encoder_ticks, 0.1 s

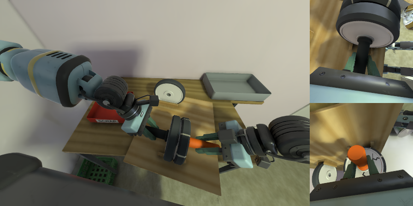R joints 114 64 -86 137 -88 47 -17, 387 -110 802, 6 68 -73, -100 8 -1, 31. L joints 146 41 -118 128 -76 37 -19, 402 54 797, -4 -54 -84, -100 9 -1, 31. Torso joints 262. Base. Head 12 49. Camera 234 16 1159, 65 13 -75, 20 -98 0
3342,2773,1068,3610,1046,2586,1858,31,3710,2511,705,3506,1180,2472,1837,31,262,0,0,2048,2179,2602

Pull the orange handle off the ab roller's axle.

3341,2783,1070,3610,1056,2587,1844,0,3709,2509,704,3505,1179,2472,1839,0,262,0,0,2048,2178,2602
